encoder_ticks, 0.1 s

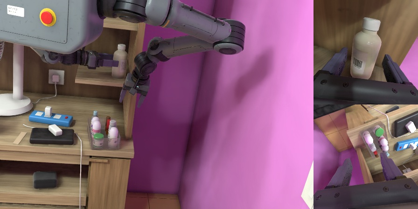R joints 66 59 -103 123 -39 -33 121, 386 -180 934, 31 27 -91, -28 94 19, 66. L joints 61 27 -113 73 35 8 -105, 620 -11 1010, 58 -81 -7, -81 -58 0, 82. Torso joints 545. Base. Camera -1030 -557 1560, 90 17 -39, 24 -96 14
2799,2717,874,3443,1601,1675,3424,66,2742,2358,767,2873,2452,2139,851,82,545,0,0,2048

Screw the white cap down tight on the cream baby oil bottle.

2798,2717,873,3442,1602,1674,3423,66,2746,2424,744,2953,2474,2136,826,82,546,0,0,2048
